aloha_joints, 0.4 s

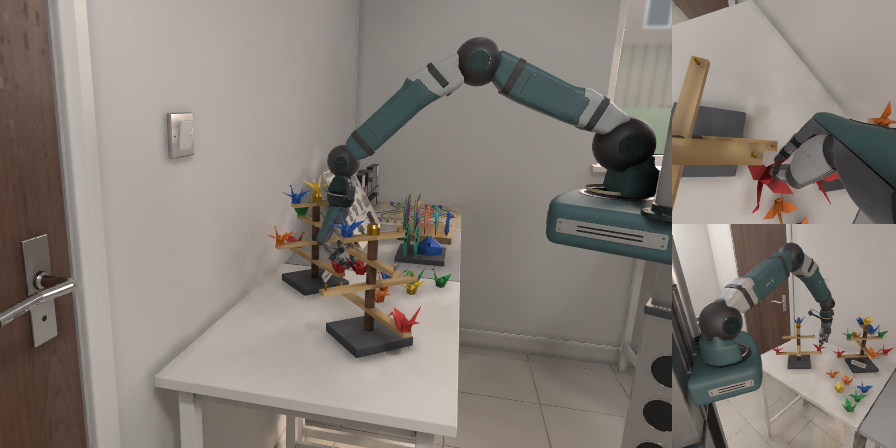R joints -28 56 78 43 -4, 549 272 138, -48 -30 -83, 71 43 -56, 0, tips 15 37 124, 17 54 126, 7 43 69. Torso joints 715. Base. Camera -158 1197 506, 61 -76 -23, -77 -64 3
[-0.485, 0.982, 1.366, 0.744, -0.065, 0.00, 0.015, 0.037, 0.124, 0.017, 0.054, 0.126, 0.007, 0.043, 0.069, 0.715, 0.000, 0.000, 0.000]

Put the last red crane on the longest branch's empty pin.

[-0.552, 1.065, 1.195, 0.821, -0.487, 0.00, 0.016, 0.040, 0.124, 0.016, 0.051, 0.125, 0.006, 0.043, 0.070, 0.715, 0.000, 0.000, 0.000]
